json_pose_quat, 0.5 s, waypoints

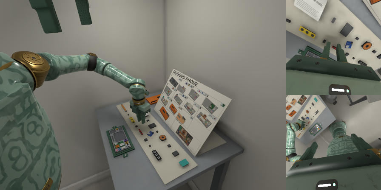R 344 54 598, 0 0 -100, 0 -100 0, 110. L 391 432 63, 0 -1 -100, 76 -65 0, 21. Base. Camera 479 -217 603, -9 86 -50, 100 5 -8
{"right": {"position": [0.344, 0.054, 0.598], "rotation": [0.001, 1.000, 0.001, -0.002], "gripper": 0.110}, "left": {"position": [0.391, 0.432, 0.063], "rotation": [0.002, 0.907, 0.421, -0.002], "gripper": 0.021}, "base": [0.000, 0.000, 0.000]}

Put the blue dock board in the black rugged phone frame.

{"left": {"position": [0.421, 0.396, 0.070], "rotation": [0.003, 0.895, 0.446, -0.002]}}
